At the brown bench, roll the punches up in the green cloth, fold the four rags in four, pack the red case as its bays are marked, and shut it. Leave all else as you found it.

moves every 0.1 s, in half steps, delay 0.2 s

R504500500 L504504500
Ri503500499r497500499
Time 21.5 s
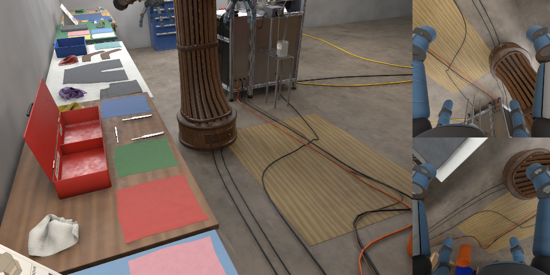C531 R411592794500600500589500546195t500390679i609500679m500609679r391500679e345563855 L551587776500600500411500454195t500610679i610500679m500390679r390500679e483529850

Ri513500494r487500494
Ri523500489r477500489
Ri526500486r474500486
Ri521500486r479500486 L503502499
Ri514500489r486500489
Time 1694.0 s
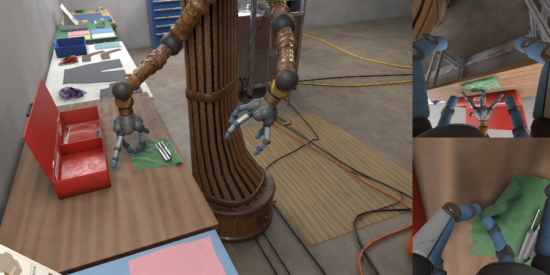C531 R411682537499600500595501470006t500487679i645500659m500513678r354500657e454589630 L533656518450586509547536419159t500589679i590500679m500410679r410500679e584568611

Rt500505500m500496501
Rt500508500m500497501
Rt500508496m500492495r501500501
Rt500517490i498500502m500478489r505500505
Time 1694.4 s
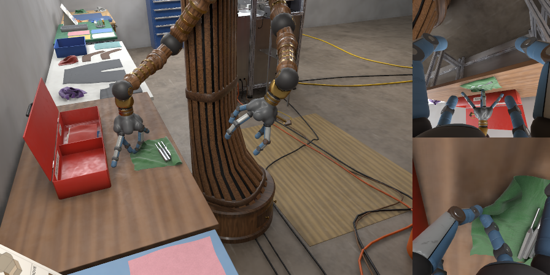C531 R411681537499600500595501470000t500490681i645500659m500509680r354500657e454589630 L533655518450586509547536419159t500589679i590500679m500410679r410500679e584568611

Rt500523484i494500505m500466480r507500506
Rt500525483i490500508m500464478r508500507
Ri491500507r509500507
Ri492500506r507500505
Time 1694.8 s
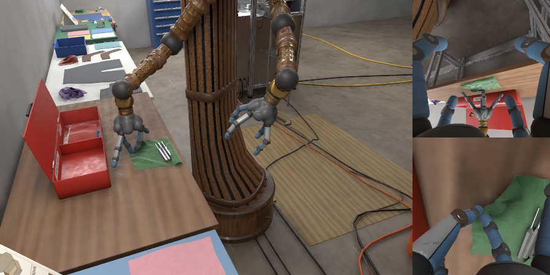C531 R411681537498600500595501470000t500493681i643500661m500507681r358500661e454589630 L533656518450586509547536419159t500589679i590500679m500410679r410500679e584568611

Ri492500505r506500504
Ri493500505r505500503
Ri493500504r505500503
Ri495500503r506500503
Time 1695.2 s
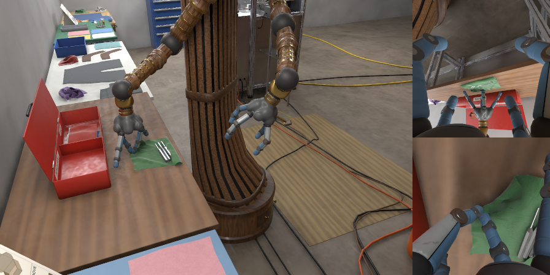C531 R411681537499600500595501470000t500492681i632500669m500505681r369500669e454589630 L533656518450586509547536419159t500589679i590500679m500410679r410500679e584568611

Ri498500501r506500503
Ri497500502r506500503
R499500502499496497500r506500503
R500494504498494495500i498500501r506500503
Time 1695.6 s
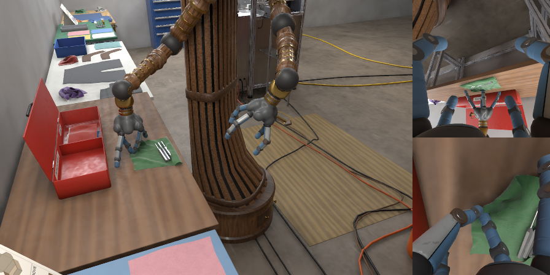C531 R411681537499600500595501470000t500492681i625500673m500505681r376500673e454589630 L533656518450586509547536419159t500589679i590500679m500410679r410500679e584568611

R500490504498492493500
R500484504497490490500r503500501
R500482504497486490500i499500500r502500501
R502482505499482491500
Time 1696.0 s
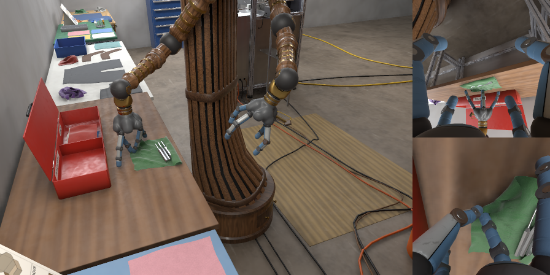C531 R411680537502600499596498474000t500492681i622500675m500505681r382500676e453588631 L532656518450586509547536419159t500589679i590500679m500410679r410500679e584568611

R504484506499478491500i498500501r501500500
R504484506498478493500i497500501
R502482507498478493500i497500501
R502482505499480491500i497500501
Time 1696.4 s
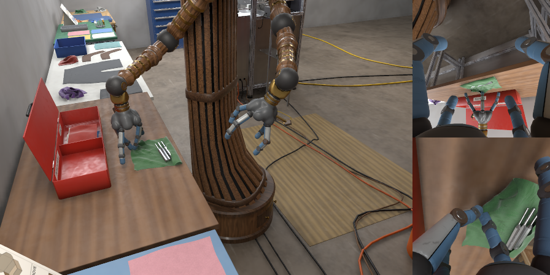C531 R412677538509600499599491487000t500491681i621500675m500505681r384500677e449584631 L533655518450586509547536419159t500589679i590500679m500410679r410500679e584568611

R502488505500488494500i497500501
hold
hold
hold
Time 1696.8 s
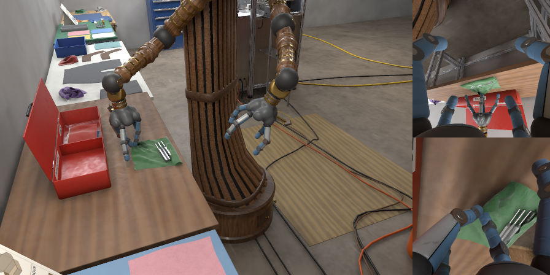C531 R413673539514599500599486500000t500492681i617500676m501505681r385500677e446581632 L533655518450586509547536419159t500589679i590500679m500410679r410500679e584568611

R498498499503488497500
R496496499504474495500
R496496499505470493500
R497496501507470494500e471486468
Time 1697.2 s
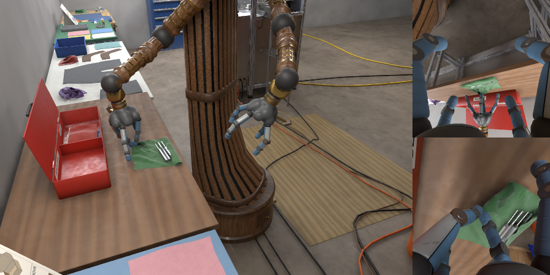C531 R413673539515599502599485506000t500492681i616500677m501505681r385500677e445580630 L533655518450586509547536419159t500589679i590500679m500410679r410500679e584568611

R498496499507470494500
R498494499507472494500
R496494500507472494500
R498496499507470492500
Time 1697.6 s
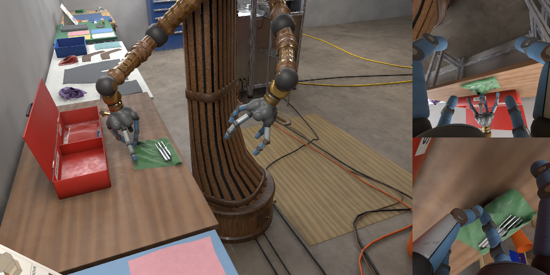C531 R412673538519598511594479528000t500492681i616500677m501505681r385500677e439577625 L532655518450586509547536419159t500589679i590500679m500410679r410500679e584569612

R498496499507470494500
R501498498507472498500
R502498501508472501500
R502496501508472501500
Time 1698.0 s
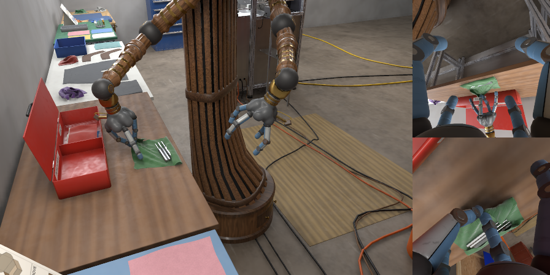C531 R411672538520596520584473546000t500492681i616500677m501505681r385500677e433572618 L532656518450586509547536419159t500589679i590500679m500410679r410500679e584569612

R502496501509472499500
R502496501509472499500
R502498501509472499500
R501498498509474499500
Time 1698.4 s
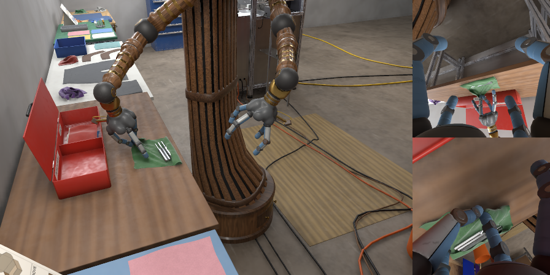C531 R411672538514594530573469561000t500492681i616500677m501505681r385500677e429569612 L533655518450586509547536419159t500589679i590500679m500410679r410500679e584569612

R500498500506484500500
hold
hold
hold
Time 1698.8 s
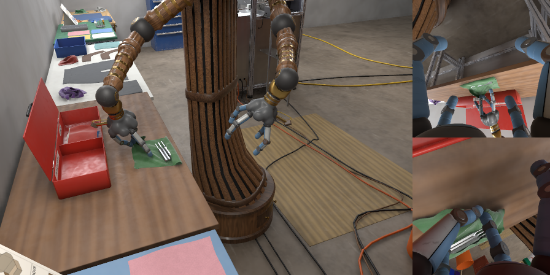C531 R411672538509592537563466570000t500492681i616500677m502505681r385500677e426566606 L533656518450586509547536419159t500589679i590500679m500410679r410500679e584569612

hold
hold
hold
hold
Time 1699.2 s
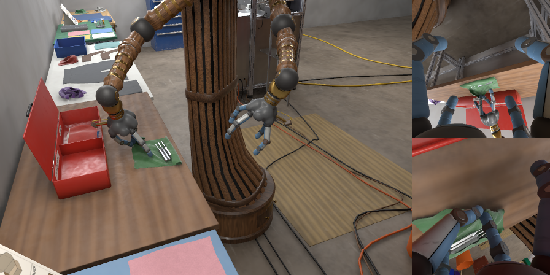C531 R411672538509592537563466570000t500492681i616500677m502505681r385500677e426566607 L533656518450586509547536419159t500589679i590500679m500410679r410500679e584569612

R512488507
R525476514
R528472517
R529474515
R529480513498500499500e508506518
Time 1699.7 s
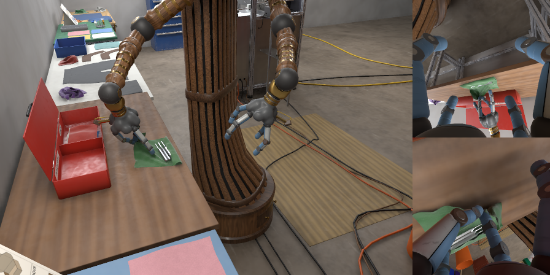C531 R415669540509593537563466570000t500492681i616500677m501505681r385500677e426566609 L532656518450586509547536419159t500589679i590500679m500410679r410500679e584569612

R529486513497500501500
R527488514
R527488512499500502500
R527488514497500501500
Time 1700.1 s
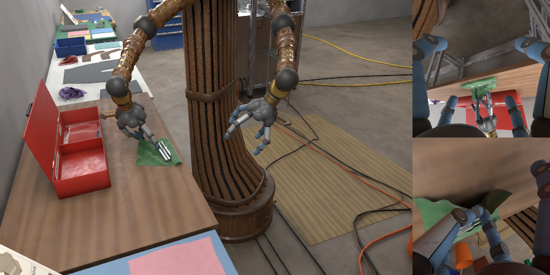C531 R420665542508593535563468571000t500492681i616500677m501505681r385500677e428566615 L533656518450586509547536419159t500589679i590500679m500410679r410500679e584568611

R529490515497500501500
R529492515497500501500m499467477
R530496516497502503500
R532498516497504503500
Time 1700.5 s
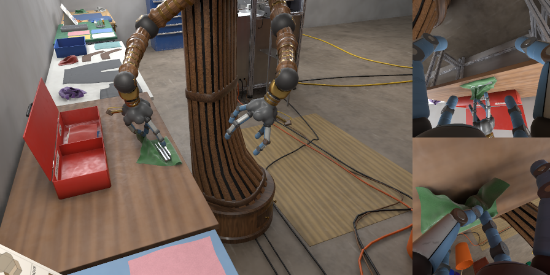C531 R427663545507594534563470571000t500492681i616500677m501505681r385500677e429566620 L533655518450586509547536419159t500589679i590500679m500410679r410500679e584568611

R532496516497504503500
R532496516495504502500
R532498518494502504500
R530502518496502505500e519514524
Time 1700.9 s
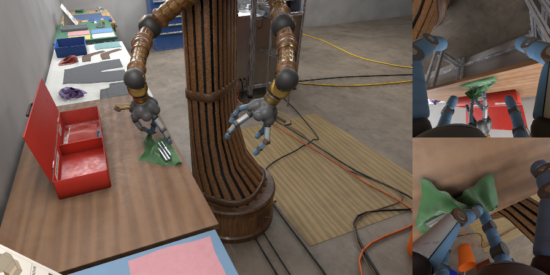C531 R434662548505595531566474570000t500492681i616500677m501506681r385500677e431567626 L533656518450586509547536419159t500589679i590500679m500410679r410500679e584568611

R530504518496504505500e533528527
R529506515493504506500e544538531
R530506516493502506500e538530529
R530506516493502506500
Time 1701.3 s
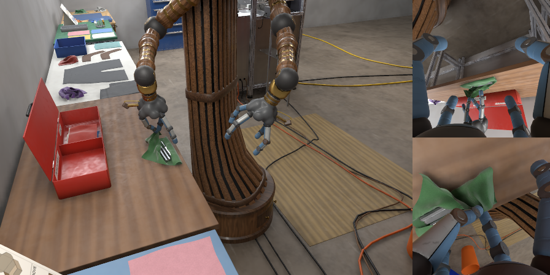C531 R440663551502596527569480570000t500492681i616500677m501506681r385500677e436570633 L533655518450586509547536419159t500589679i590500679m500410679r410500679e584568611

R527506514493504506500
R515504510
hold
hold
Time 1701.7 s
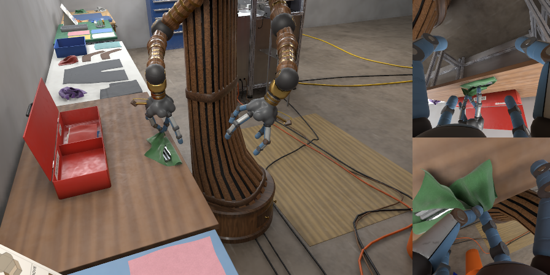C531 R446664553498598522571486569000t500492681i616500677m501506681r385500677e443574640 L533655518450586509547536419159t500589679i590500679m500410679r410500679e584568611

hold
hold
R507500509497504507500
R516502514495508513500
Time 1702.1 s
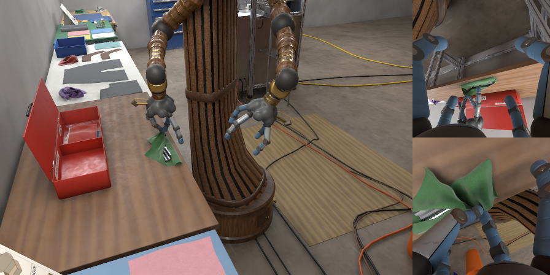C531 R446665553498598522571486569000t500492681i616500677m501506681r385500677e444574640 L533656518450586509547536419159t500589679i590500679m500410679r410500679e584568611

R520502516493508514500
R520502514493508514500
R518502515493508514500
R517502513493508514500
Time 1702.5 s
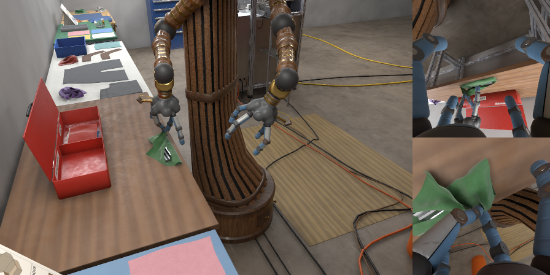C531 R448665555491598519575494566000t500492681i616500677m501506681r385500677e446575644 L533655518450586509547536419159t500589679i590500679m500410679r410500679e584568611

R517504513494510517500e507500509
R517508511494512517500e502500505
R515508510492514516500e494494500
R515508510492514516500e487492495
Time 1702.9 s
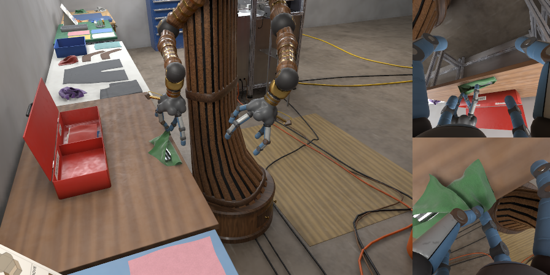C531 R452666558480597514580508560000t500492681i616500677m500506681r385500677e449575648 L533655518450586509547536419159t500589679i590500679m500410679r410500679e584568611

R515508510492512516500e497500497
R514508509493510514500
R508504507496506509500
R503500503499502504500
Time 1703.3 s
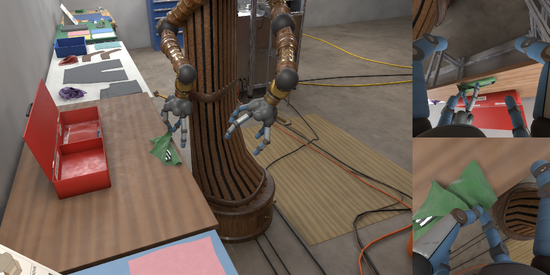C531 R455668559469594511583521551000t500493681i616500677m500506682r385500677e449574648 L533656518450586509547536419159t500589679i590500679m500410679r410500679e584568611

hold
R499500502
hold
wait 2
R505506504492502505500e490490498
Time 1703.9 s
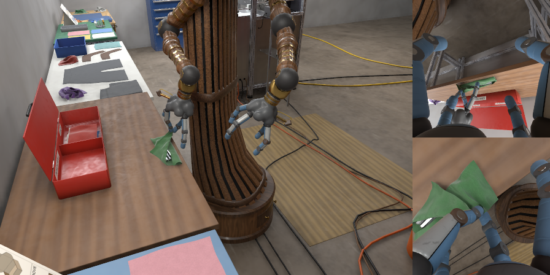C531 R456669560466594510584525549000t500493680i616500677m500506682r385500677e450575649 L533656518450586509547536419159t500589679i590500679m500410679r410500679e584568611

R509512505485502511500e481482499
R512514507482502515500e490486505
R512516507480502514500e492490504
R513516505480502514500e486488497
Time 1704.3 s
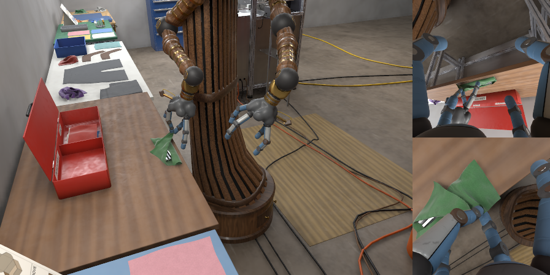C531 R457670560461592504582533546000t500493680i616500677m500506682r385500677e448573649 L533656518450586509547536419159t500589679i590500679m500410679r410500679e584568611

R511514504480502514500e496496499
R511514506482500515500e509506504
R511516506486500516500e503510493
R509514504486498516500e504512489
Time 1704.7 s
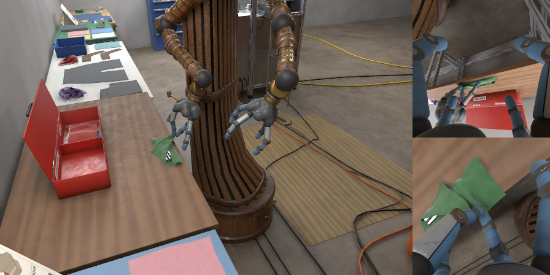C531 R459674560452587491579548539000t500493680i616500677m499507682r385500677e447571649 L533656518450586509547536419159t500589679i590500679m500410679r410500679e584568611

R507514503485498518500e512516496
R507516505485498518500e517520496
R507514503486498516500e504516484
R506508502e496508483
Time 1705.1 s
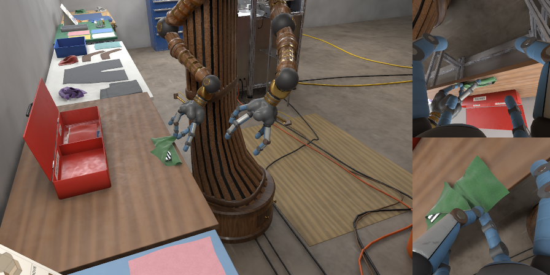C531 R461677560441579482571562533000t500493680i616500677m499507682r385500677e449574649 L533656518450586509547536419159t500589679i590500679m500410679r410500679e584568611

R501502503497500503500e497502490
hold
hold
Rt500523485
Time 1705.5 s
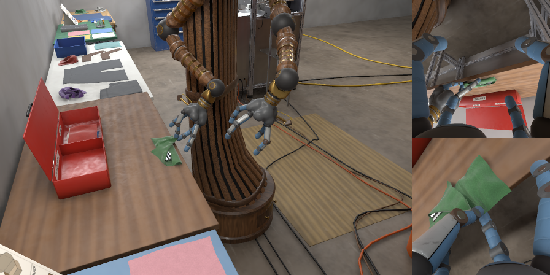C531 R461679560437574477567567530000t500493680i616500677m499507682r385500677e449576647 L533656518450586509547536419159t500589679i590500679m500410679r410500679e584568611

Rt500513490i508500496m501479486r492500496
R499500502t500497496i520500489m501499493r483500491
Rt500486499i522500487m501515498r477500486
Rt500483502i520500487m501522501r482500489
Rt500485501i513500490m501518500r487500490
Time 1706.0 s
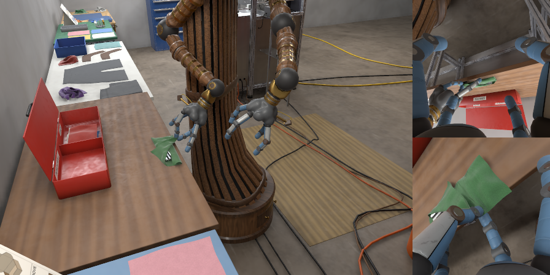C531 R461679560437574477567567530000t500491678i629500670m499508680r373500671e449575647 L533656518450586509547536419159t500589679i590500679m500410679r410500679e584568611

Rt500494500m500507500r491500493
Rt500500499m500500499r496500496
Ri501500499m500498500
Rr496500496
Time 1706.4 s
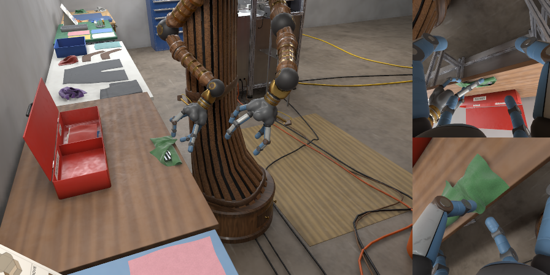C531 R461679560437574477567567530031t500475679i645500658m500525679r358500661e449576646 L533656518450586509547536419159t500589679i590500679m500410679r410500679e584568611

hold
hold
R514498507t500497500m500503500
R527498512
R531498514t500495500m500506500
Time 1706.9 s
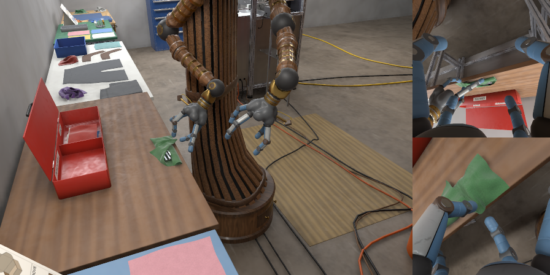C531 R461679560437574477567567530028t500476679i646500658m500524679r358500661e449576646 L533656518450586509547536419159t500589679i590500679m500410679r410500679e584568611

R528494511501502498500t500498500m500503500
R515472499503508486500t500496500m500504500
R503448486505514474500
R497436480506516468500t500497500m500503500e474468507
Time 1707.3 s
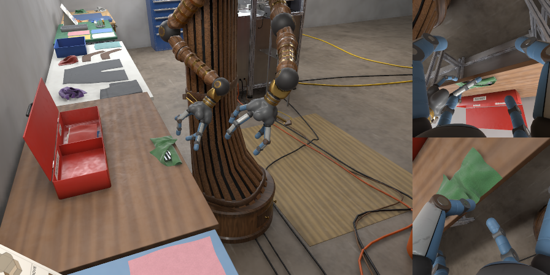C531 R468678562438575478569566530037t500472679i646500658m500529679r357500661e451577647 L533656518450586509547536419159t500589679i590500679m500410679r410500679e584568611

R493438478504516467500t500498500m500503500e473470503
R480458469502516471500t500498500
R465480463503518475500
R460490459501518479500e512516496
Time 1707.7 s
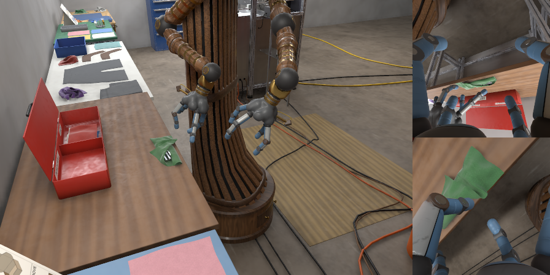C531 R468665557455588487585547523044t500468679i646500658m500532679r357500661e447571649 L533656518450586509547536419159t500589679i590500679m500410679r410500679e583568611

R458490459501518479500t500499500m500501500e523526496
R457490460501518479500e516524487
R457490460501518479500t500499500m500501500e505522476
R457490460501518481500m500501500
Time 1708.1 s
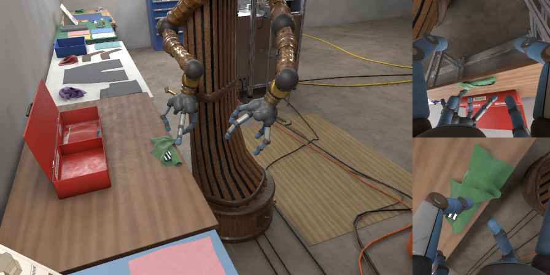C531 R459663548469595495594531511047t500467679i646500658m500533679r357500661e449574649 L533655518450586509547536419159t500589679i590500679m500410679r410500679e584568611

R457490460501518481500t500499500m500501500
R459492461501518479500
R462492464501516481500
R476494478500510489500
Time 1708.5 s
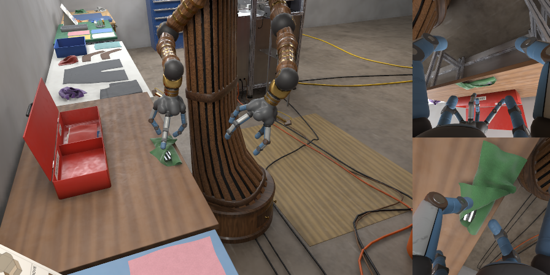C531 R450662539484599500599516498049t500466679i646500658m500534679r357500661e449578643 L533656518450586509547536419159t500589679i590500679m500410679r410500679e584568611

hold
hold
hold
R492504504496512494500m500499500r497500497
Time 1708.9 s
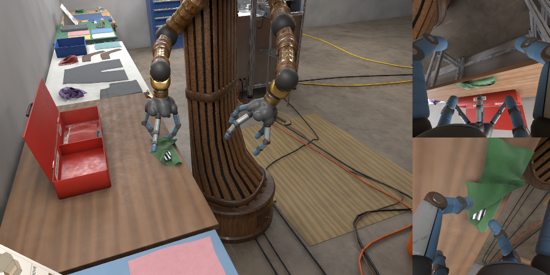C531 R447661535491600501599509492049t500465679i646500658m500534679r357500661e449581638 L533656518450586509547536419159t500589679i590500679m500410679r410500679e584568611

R485508507492524488500
R482510508490528486500t500503499i498500502m500495498r498500498
R482510508492528486500t500502500i500500499m500499500r496500496e514504514
R484510509492528486500t500502500i499500500m500497499r496500496e495488513
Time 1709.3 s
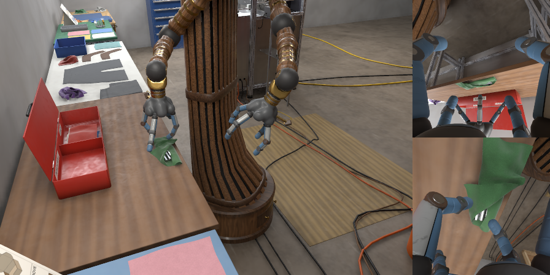C531 R445662535496600498598503480048t500466679i646500658m500534679r358500661e451582640 L533656518450586509547536419159t500589679i590500679m500410679r410500679e584568611

R485510507492526486500t500504498i497500502m500493497r499500499e484478513
R489506507495516492500t500500501i503500497m500501501r495500496e476474508
Ri503500498r495500496e470472501
Ri503500497e465470496
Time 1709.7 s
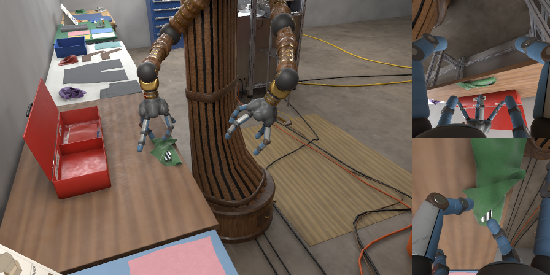C531 R442665536505600492592492461039t500470677i639500664m500528677r360500663e452580644 L533656518450586509547536419159t500589679i590500679m500410679r410500679e584568611

Rt500499500i505500496r497500497e464468493
R497500503499504497500i505500496
R489504507495516492500e528522511
R489506507493520489500r499500499e544534514
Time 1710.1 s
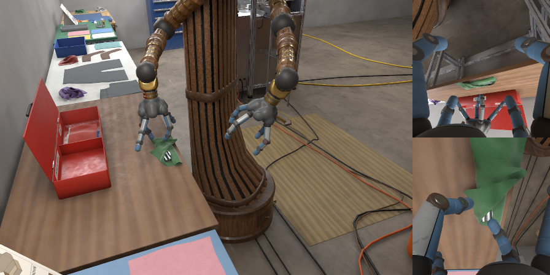C531 R441665536506600492591492460045t500467679i643500660m500532679r355500659e445573644 L533655518450586509547536419159t500589679i590500679m500410679r410500679e584568611

R493502506496512494500t500501500i501500499e511508504
Re478480496
Re466470494
Rm500499500e469470493
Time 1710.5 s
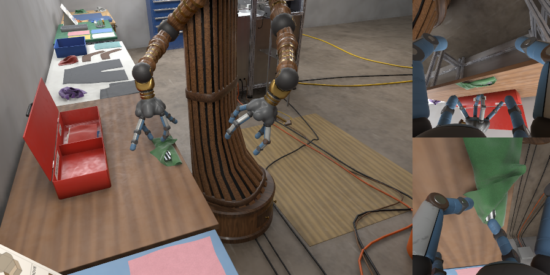C531 R440666537510599488586485451045t500468679i645500659m500532679r354500658e450576647 L533655518450586509547536419159t500589679i590500679m500410679r410500679e584568611

R494504504498510495500e499498502
R489508507493520489500
R491506507495518492500e515510510
Re487486500
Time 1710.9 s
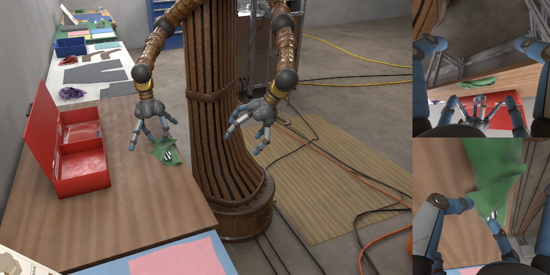C531 R439667537512598486583483447044t500468679i645500659m500532679r354500658e445572647 L532656518450586509547536419159t500589679i590500679m500410679r410500679e584568611

Re470472493
Re467468492
R497500503499504497500t500501500
R492504505495514492500
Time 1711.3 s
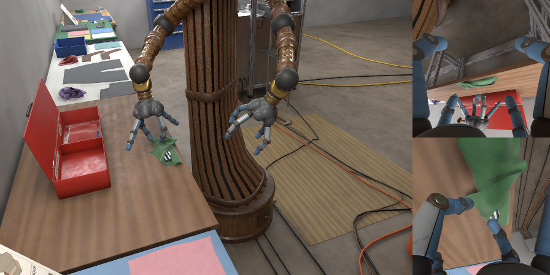C531 R438667537513598484580480443044t500468679i645500659m500531679r354500658e445570648 L533655518450586509547536419159t500589679i590500679m500410679r410500679e584568611

R489506507493520489500
R493504506e504500506
R499500504498504499500e480480497
Re469468493
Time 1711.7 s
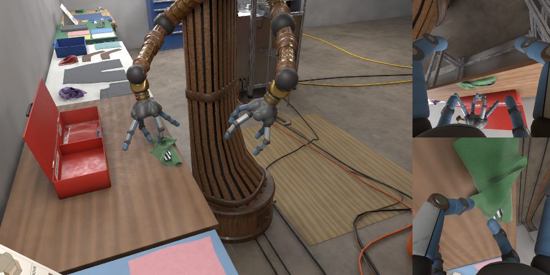C531 R437668538517596480572474436043t500469679i645500659m500531679r354500658e445569650 L533655518450586509547536419159t500589679i590500679m500410679r410500679e584568611

Rm500499500e469470491
R494502504496508494500e499498502
R491506507493520489500
R491506507495518492500e515510510
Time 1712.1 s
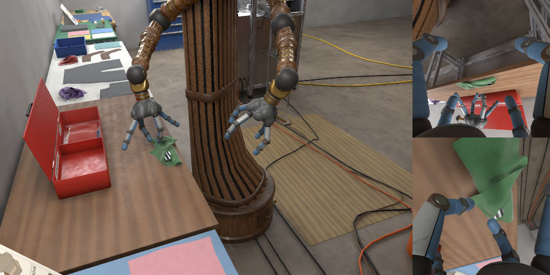C531 R436669538517596479572473435042t500469679i645500659m500531679r354500658e440564649 L532656518450586509547536419159t500589679i590500679m500410679r410500679e584568611

R499502504e488486498
Re472472489
Re466468487
R495500502499506497500t500501500m500499500
